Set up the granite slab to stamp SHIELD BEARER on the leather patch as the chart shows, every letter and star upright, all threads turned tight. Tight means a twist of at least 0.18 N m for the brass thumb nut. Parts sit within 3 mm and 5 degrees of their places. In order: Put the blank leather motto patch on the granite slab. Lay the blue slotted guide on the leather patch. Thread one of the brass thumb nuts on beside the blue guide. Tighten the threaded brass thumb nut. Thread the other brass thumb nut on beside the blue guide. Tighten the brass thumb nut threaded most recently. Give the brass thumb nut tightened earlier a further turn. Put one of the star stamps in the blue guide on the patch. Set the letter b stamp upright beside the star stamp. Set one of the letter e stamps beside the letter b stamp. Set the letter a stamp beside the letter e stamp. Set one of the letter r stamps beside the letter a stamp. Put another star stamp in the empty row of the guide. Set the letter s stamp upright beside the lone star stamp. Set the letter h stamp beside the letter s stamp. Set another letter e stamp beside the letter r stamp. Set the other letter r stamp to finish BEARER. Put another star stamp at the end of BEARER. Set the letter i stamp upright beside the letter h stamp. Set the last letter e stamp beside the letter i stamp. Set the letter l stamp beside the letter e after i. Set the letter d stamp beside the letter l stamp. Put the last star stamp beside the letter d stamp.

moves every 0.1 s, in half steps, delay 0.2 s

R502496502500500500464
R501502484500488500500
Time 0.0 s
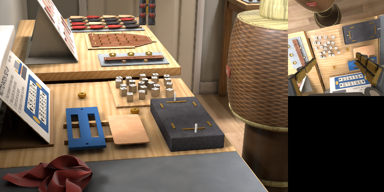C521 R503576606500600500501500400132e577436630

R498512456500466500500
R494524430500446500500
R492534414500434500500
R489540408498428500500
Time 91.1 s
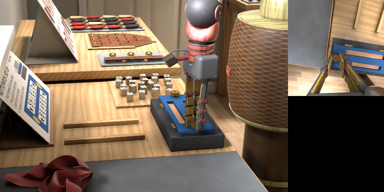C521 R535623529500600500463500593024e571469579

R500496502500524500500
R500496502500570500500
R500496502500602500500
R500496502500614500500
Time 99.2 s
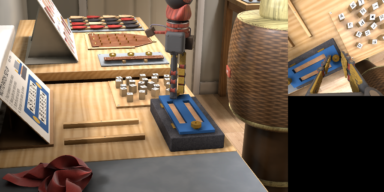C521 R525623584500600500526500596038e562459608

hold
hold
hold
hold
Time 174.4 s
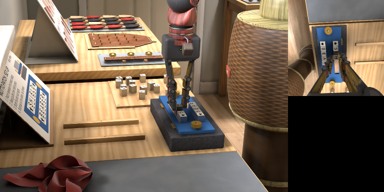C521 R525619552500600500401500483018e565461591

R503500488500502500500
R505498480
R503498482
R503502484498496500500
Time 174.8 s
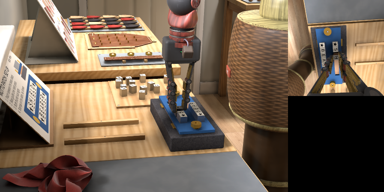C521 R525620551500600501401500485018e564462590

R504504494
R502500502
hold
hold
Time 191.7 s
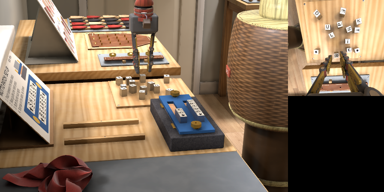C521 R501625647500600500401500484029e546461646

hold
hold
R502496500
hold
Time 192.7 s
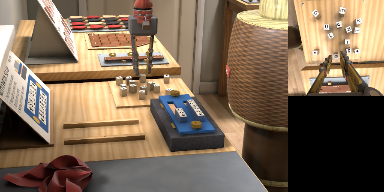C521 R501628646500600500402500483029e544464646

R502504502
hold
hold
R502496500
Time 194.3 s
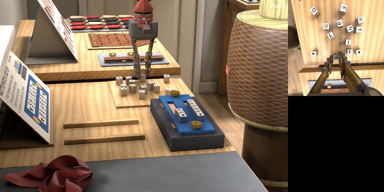C521 R501630647500600500401500483018e543465646

R500462500
R502428498
R509406482
R522412461
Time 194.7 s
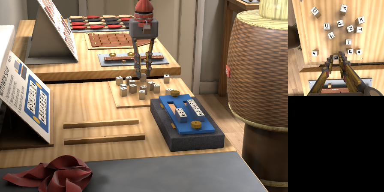C521 R501625646499600500401499483018e548459645

R530440430
R539476406
R545496396
R545498394
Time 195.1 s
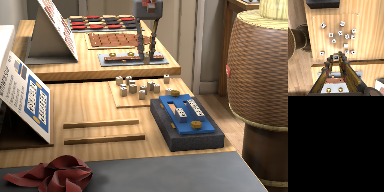C521 R506611636499600501401499483018e559450638

R547498395
R549498395
R549498395
R547498395
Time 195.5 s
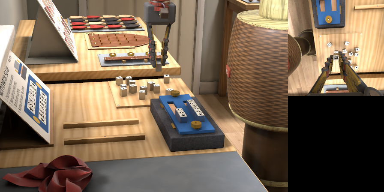C521 R514611616499600501401500483018e562449628

R547498395
R547498395
R547498395
R545502402
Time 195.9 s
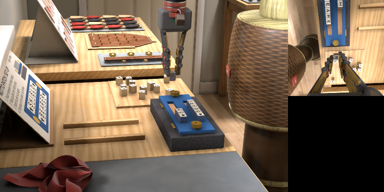C521 R524611593499600501401499483018e568449616

R530522430
R516542465
R507534490
hold
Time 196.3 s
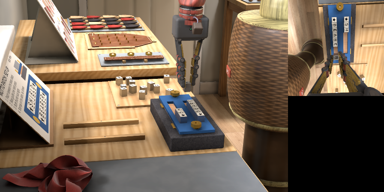C521 R533613574499600501401499483018e571451605

R502496502
hold
R502498502
R500502500
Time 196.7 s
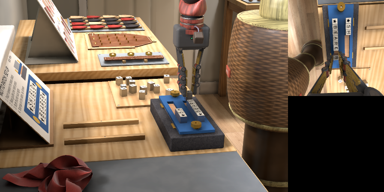C521 R534617572500600500401500483018e569454603

R498506500502500500500
R500508502
R500506502
R500504500
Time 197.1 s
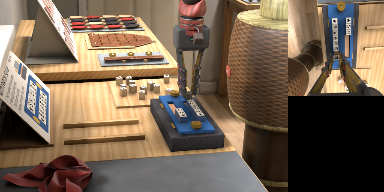C521 R533619572500600501401500483018e568456602

R500502498
R503500488500502500500
R505496480
R503496484
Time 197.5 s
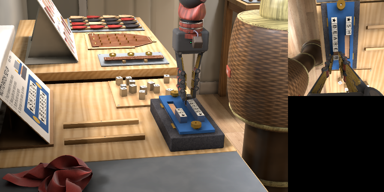C521 R533620572500600501401500483018e568456601

R502500494498498500500
R502502498
R502502500
hold
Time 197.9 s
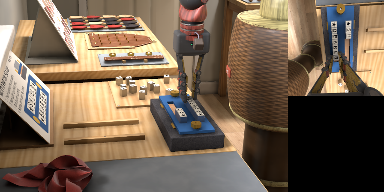C521 R533620569500600501401500483018e568457599

hold
hold
R502498500500498502510
hold
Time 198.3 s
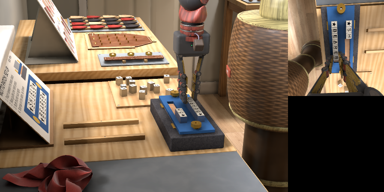C521 R534621569500600501401500483018e568458599

hold
hold
hold
hold
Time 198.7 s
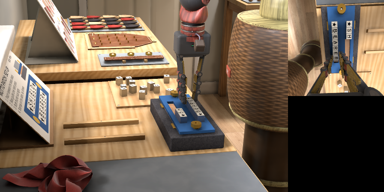C521 R534621569499600501402499482029e568458599

R501486512498496500500
R497466528498486498500
R495460556498472498500
R491476589500456500500
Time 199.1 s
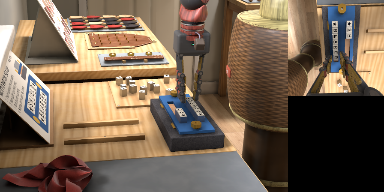C521 R533620570499600500402500480028e568457600

R490494609500444500500
R486498613500440500500
R484498613502440500500
R486498613502440500500
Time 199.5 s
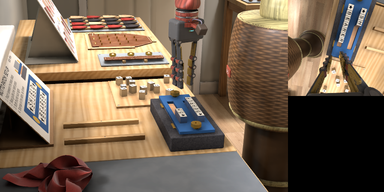C521 R531616588500600499414499448028e568452611

R490498613502440500500
R488498613502440502500
R486498613502440502500
R486498613502440500500
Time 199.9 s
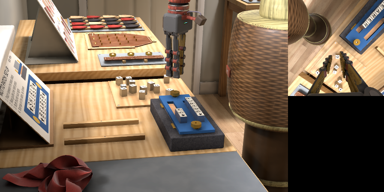C521 R527616615500600499449499414028e564450628

R486500613502440500500
R488506613502440502500
R491524591504452502500
R495550552504474500500
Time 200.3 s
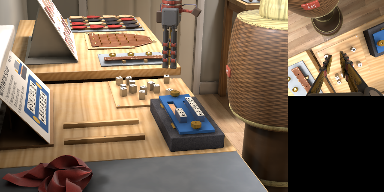C521 R523616636500600498485498401028e562450638

R499554520504490500500
R502530504
hold
hold
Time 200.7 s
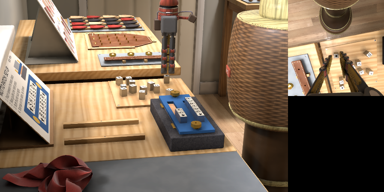C521 R522625646501600500503500400028e555456645

hold
R498506502
R498516500500498500500
R500518500
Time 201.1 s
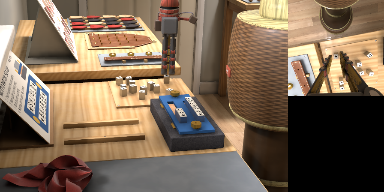C521 R522625645500600500503500400028e555457645

R500514500500500502485
R500506502
R502502502
hold
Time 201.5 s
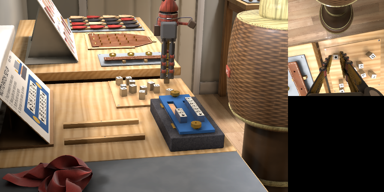C521 R522629645500600500503500400028e552460645

hold
hold
hold
hold
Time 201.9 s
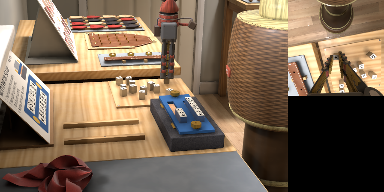C521 R522630645499600500503500400019e551460645

R502498502500500500493
R502498502500500500504
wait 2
R502464502
R504430498500498500500
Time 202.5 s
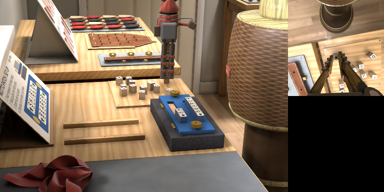C521 R522630645500600500503500400018e551460645

R503406482498488500500
R510410461500472498500
R511440431500450498500
R513474403500434498500
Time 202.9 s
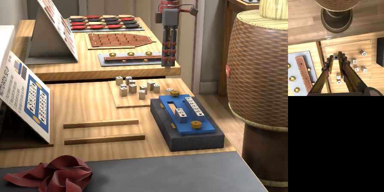C521 R522616643499600500510500400018e561451644

R516494389498424498500
R516496387498422498500
R518496389498422500500
R518496389496422500500
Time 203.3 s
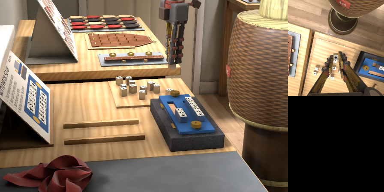C521 R526611619500600502561501420018e568446630

R520498389496422498500
R518498389496422498500
R518498387498420498500
R518498391498422498500
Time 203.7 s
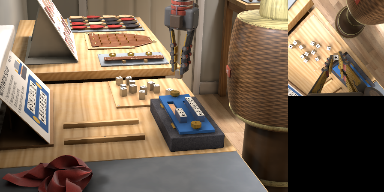C521 R529611599500600501591501459018e570447621

R517506407498434498500
R512512427496450498500
R508508460496470500500
hold
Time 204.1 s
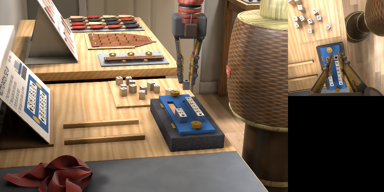C521 R533612577500600502600500509018e572450609

hold
hold
R502500500
R500506498
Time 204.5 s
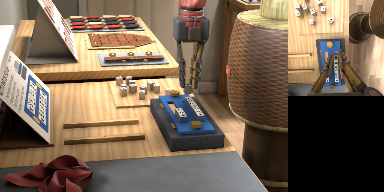C521 R533613574499600500598500517018e572451606

R500510500
R502512502
R502516504
R502518502
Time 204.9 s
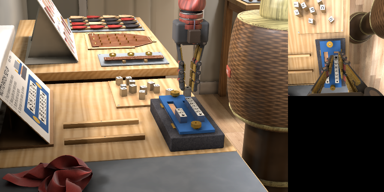C521 R533615574500600500598500517018e571452605

R502514502
R502506502
R504502502
R504500502
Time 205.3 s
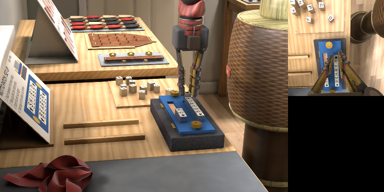C521 R533619574500600500598500517018e568455603

R504500502500498500500
R502502502
R502506502
R502508504
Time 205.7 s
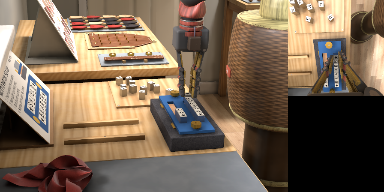C521 R533619574499600500598501518018e568455603

R502504502500502500500
hold
hold
R502496502498500500510
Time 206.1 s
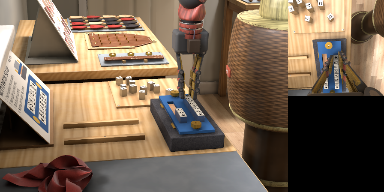C521 R533621574499600500599501517018e567457602

hold
hold
hold
hold
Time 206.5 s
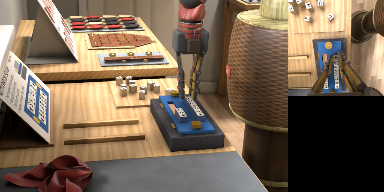C521 R533621574499600500598501517018e567456602

hold
hold
hold
R500494504
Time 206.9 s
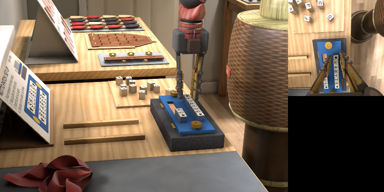C521 R533621574499600500599501517028e567456602

R493478514500510500500
R483464529500522500496
R465470554500542500500
R452486575502560500500
R442496585502568500500
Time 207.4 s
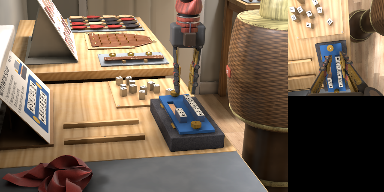C521 R529616580499600500600501501028e567453608

R440498587502568500500
R442498587502568500500
R444498587502570502500
R444496587502570502500
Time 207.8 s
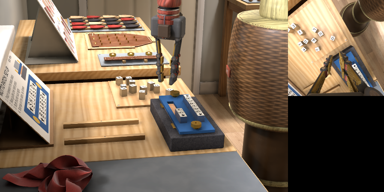C521 R518616595501600499591499458024e562454615

R442496587502570502500
R442498587502568502500
R442500585502568502500
R444506583502568500500
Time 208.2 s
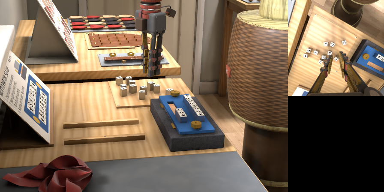C521 R505616613500600499559499419024e555455626

R448518577502562500500
R466540550502540502500
R487554523502516502500
R500538504502504502500
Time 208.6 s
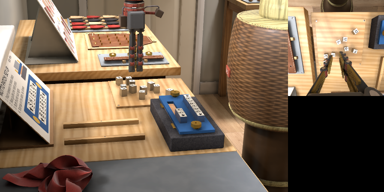C521 R492620630501600499515499401024e546461636

R502512500
hold
hold
R500504502
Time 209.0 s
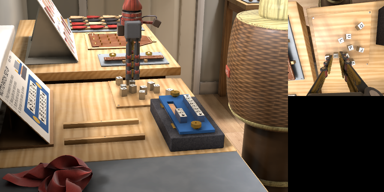C521 R492626631500600500513500401024e543464636

R500514500
R502518500
R504516500500500500489
R504508502
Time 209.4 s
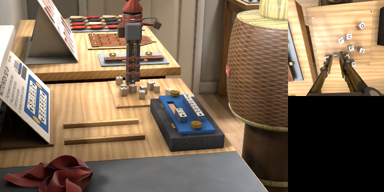C521 R492628631500600500513500401024e542466636

R502502502
hold
hold
hold
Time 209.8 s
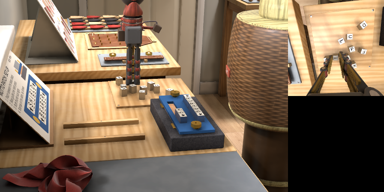C521 R493630631500600500513500401024e541467636

hold
hold
R502498502500500500493
R502498502500500500504
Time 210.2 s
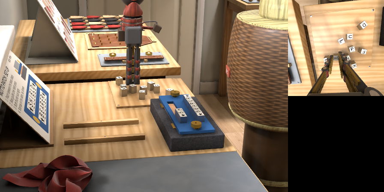C521 R492630630500600500513500401018e541468636

hold
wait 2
R502468502
R504436500500498500500
R506410492500494500500
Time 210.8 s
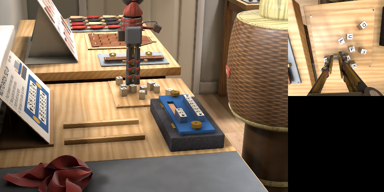C521 R493630631500600500513500401018e540468636

R513410477500486500500
R521434449500468500500
R532466422500450498500
R537488406500442498500
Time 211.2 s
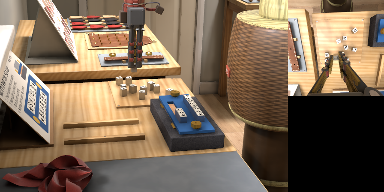C521 R495612625499600500525501403018e552455634

R539496404498440498500
R541498406498440500500
R541496408498440500500
R541496406498440498500
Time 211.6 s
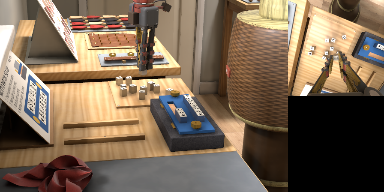C521 R503611605500600501563501422018e557453623

R541498406498440498500
R541498406498440498500
R541496404498440500500
R541496404496440500500
